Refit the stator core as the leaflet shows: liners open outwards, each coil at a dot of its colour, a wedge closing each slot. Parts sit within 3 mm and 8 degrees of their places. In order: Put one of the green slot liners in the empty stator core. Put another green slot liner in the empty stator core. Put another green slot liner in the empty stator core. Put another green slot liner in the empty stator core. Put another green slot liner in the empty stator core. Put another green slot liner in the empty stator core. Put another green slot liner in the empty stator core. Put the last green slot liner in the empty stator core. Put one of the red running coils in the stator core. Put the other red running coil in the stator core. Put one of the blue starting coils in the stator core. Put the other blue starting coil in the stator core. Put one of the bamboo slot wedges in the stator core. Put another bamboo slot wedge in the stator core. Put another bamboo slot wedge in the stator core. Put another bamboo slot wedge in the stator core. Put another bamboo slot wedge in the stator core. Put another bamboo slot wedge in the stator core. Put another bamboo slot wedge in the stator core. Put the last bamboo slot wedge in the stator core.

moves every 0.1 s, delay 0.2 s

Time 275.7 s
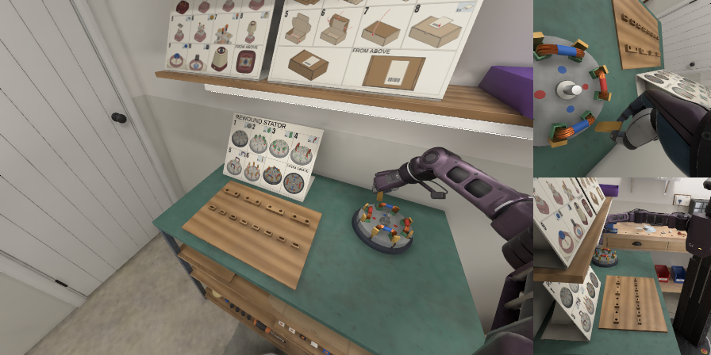C540 R601611363529585543404526511005t513526604i513551605m505537556r492535550l482535545e603562279 E493539

R499507496
R499508494
R499507495
R498506497
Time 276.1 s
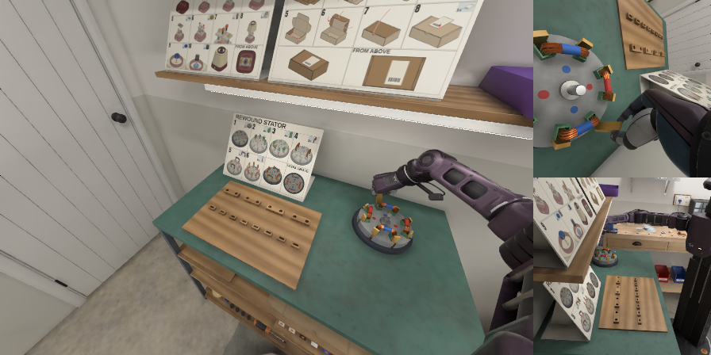C540 R601614363530585543405529511005t512526604i513551605m505537556r492535550l482535545e603562279 E493539

R496503499
R495501500
R498499499500500504500
R501499499501500507500
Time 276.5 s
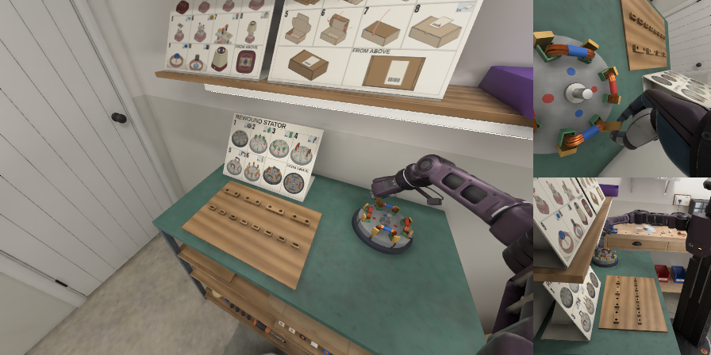C540 R600616361530585543405529511005t512526604i513551605m505537556r492535550l482535545e604563278 E493539

R504501499501500509500
R505502499501500510500
R505504499501500510500
R505505499502500509500
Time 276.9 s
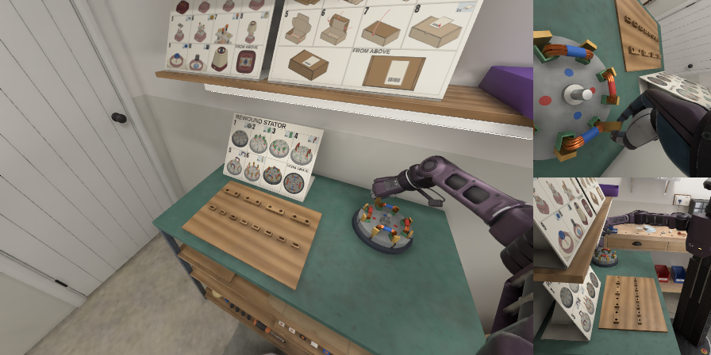C540 R601617362523587543403521511005t512526604i513551605m505537556r492535550l482535545e604564278 E493539

R505507499501500508500t502506499i501494498
R504507499501500507500
R502508499501500505500
R500507499
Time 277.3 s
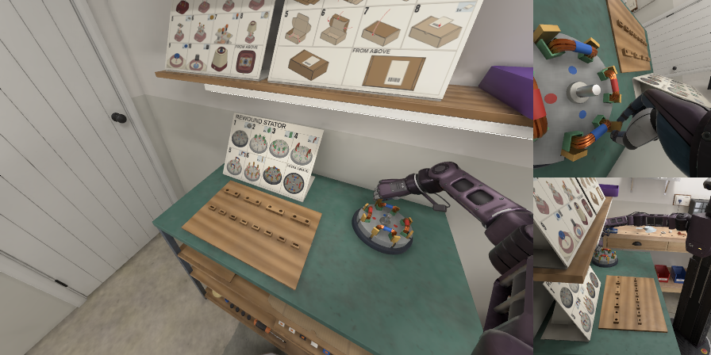C540 R603619362511589545401507511005t513526604i513551605m505537556r492535550l482535545e602567280 E493539

R499504499
hold
hold
Rt500503499i501497499
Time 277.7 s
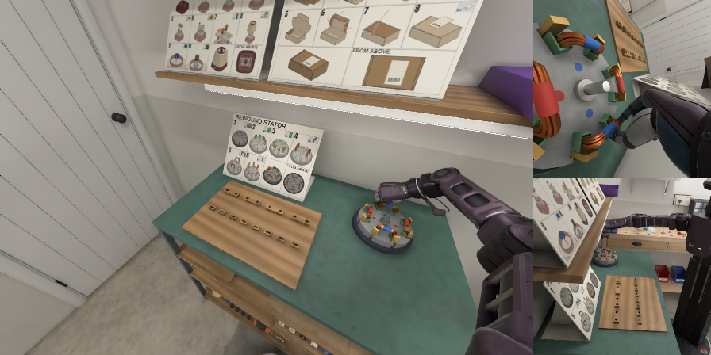C540 R603622362507589546401503511005t514526604i513551605m505537556r492535550l482535545e601569281 E493539

Rt500501500i500499500
Rt500498500i500502500
Rt500496500i499504500
Rt500496500
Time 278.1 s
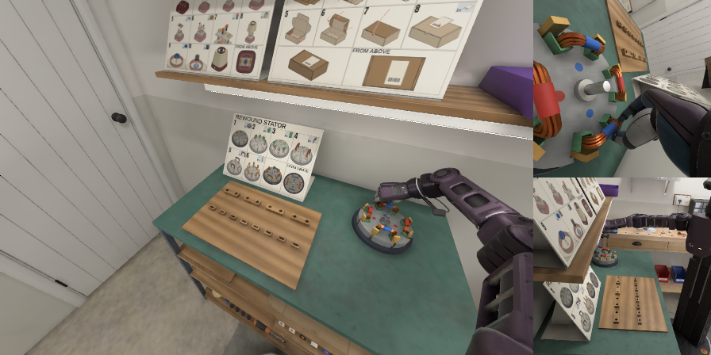C540 R604622361507589546401503511006t514525604i513551605m505537556r492535550l482535545e601569281 E493539

Rt500498500i500503500m500500501r500500501l500500501
Ri500502500m500500504r500500502l500499502
Ri500502500m500500504r500500503l500499503
R499492499m500500504l500499503
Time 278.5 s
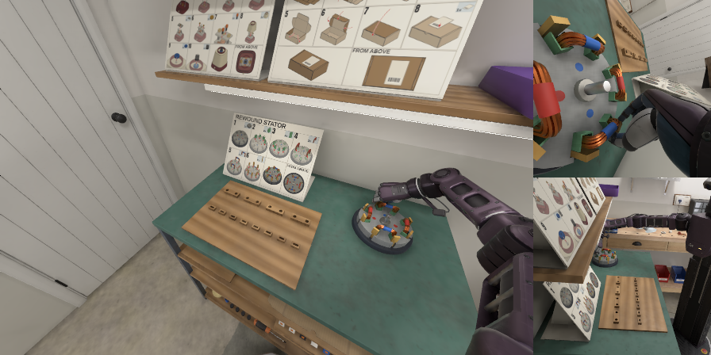C540 R604622361508589545401503511012t513522605i513555605m505537556r492535550l482535545e601569281 E493539

R499478499t499500500l501499502e504488500
R500467497499502500500m500500502r500500502l501499502
R502463492498507500500m500500502
R505469487497512501500l500500501
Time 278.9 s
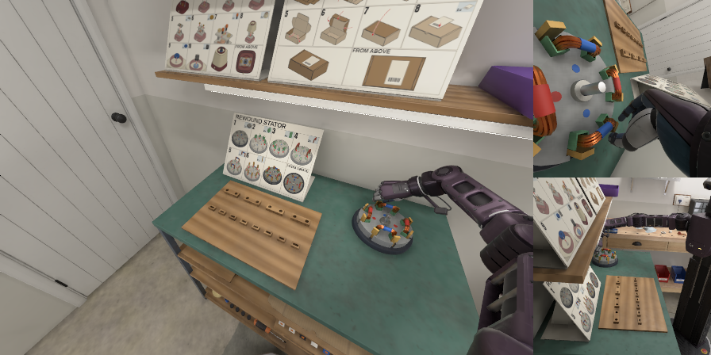C540 R604619361508589545401503511013t513521604i513558605m505536561r492535553l482533549e601567280 E493539

R507479483496516501500r500499501
R508488482495518502500
R508491482495518502500
R508493482495518503500
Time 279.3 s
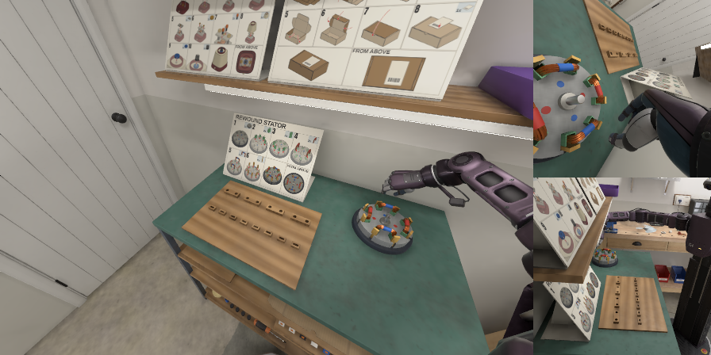C540 R606607357513591540403503526013t512521604i513558605m505536562r492535555l482533550e607561272 E493539

R509495481495518503500
R509495481495519503500
R509495481495519503500
R509495482496519504500
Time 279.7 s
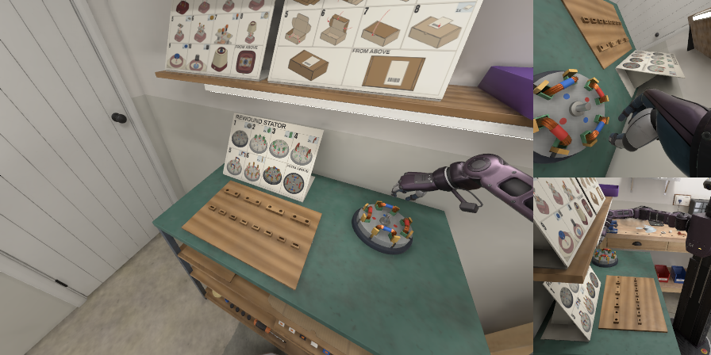C540 R610604350519594529413502549013t512521605i513558605m505536562r492534555l482533550e611558262 E493539

R509495482496518504500
R509496482496518504500
R509495482497518504500
R509495482497518504500
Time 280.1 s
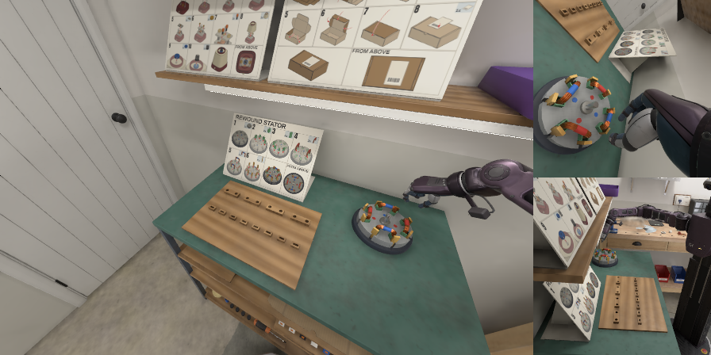C540 R614602342520596518429502571013t512521604i513558605m505536562r492534555l482533550e614556254 E493539

R509495482497519505500
R509495482498519505500
R509495482498518505500
R509496482498518505500e502500482
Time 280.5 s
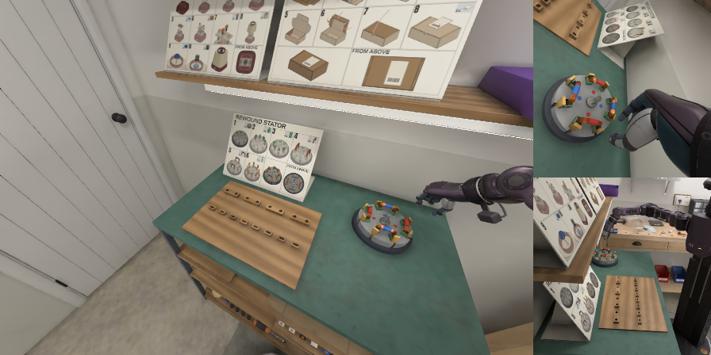C540 R618601334518598509450502587013t512521605i513558605m505536562r492534555l482533550e615554246 E493539

R510496482498519505500e500498482
R510495482499519506500e500497482
R510495481499518506500
R509495482500518505500
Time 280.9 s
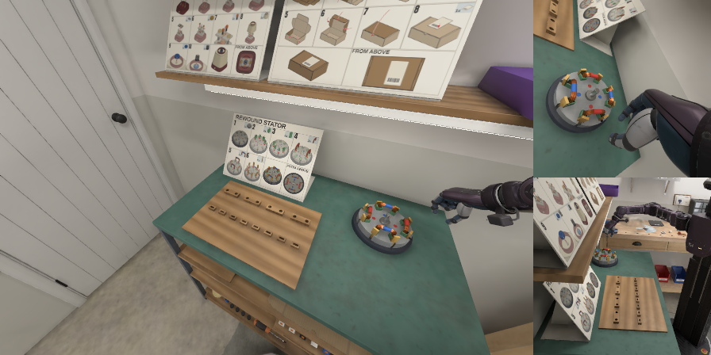C540 R622599327512599502474501597013t512521604i513558605m505536562r492534555l482533550e615553238 E493539

R509496482500518505500
R508496484500516505500
R506497487500513504500
R504498492500509502500
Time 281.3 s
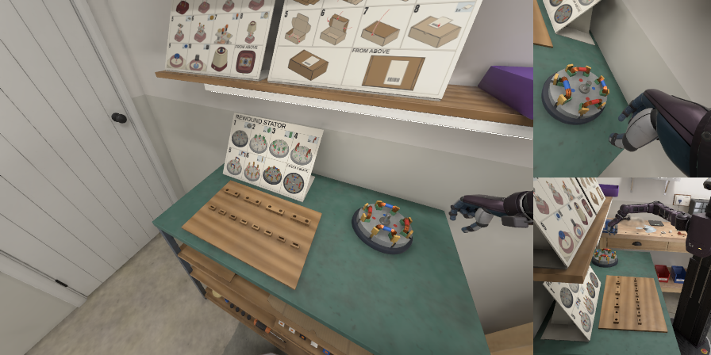C540 R627597319504600500500500600013t512521605i513558605m505536562r492534555l482533550e615551230 E493539

R501499496
hold
hold
hold
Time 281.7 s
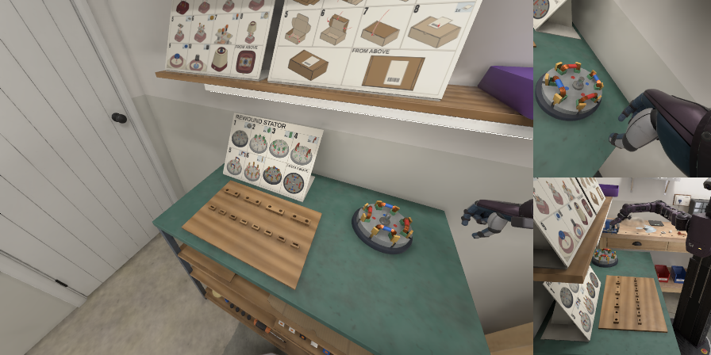C540 R629596315500600500514500599013t512521604i513558605m505536562r492534555l482533550e614550226 E493539

hold
hold
hold
R499500502
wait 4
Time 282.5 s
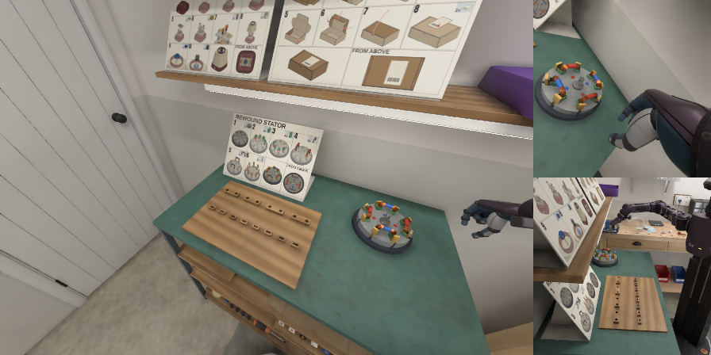C540 R629597315500600500513500599013t512521604i513558605m505536562r492534555l482533550e614550227 E493539

hold
hold
hold
hold
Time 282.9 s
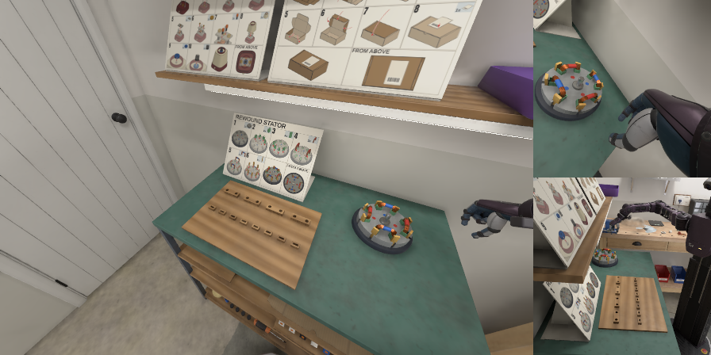C540 R629597315500600500513500599013t512521605i513558605m505536562r492534555l482533550e614550227 E493539

hold
hold
hold
hold
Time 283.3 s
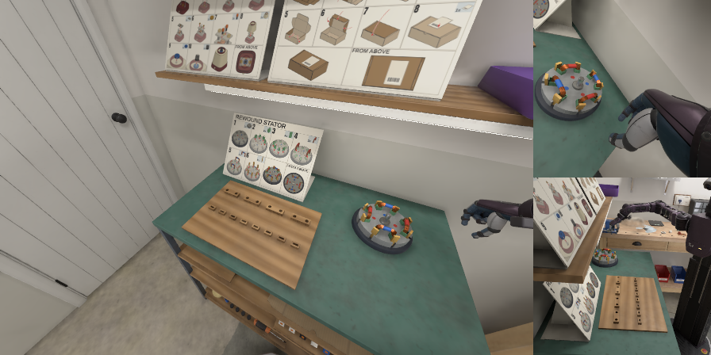C540 R629597315500600500513500599013t512521604i513558605m505536562r492534555l482533550e614550227 E493539

done
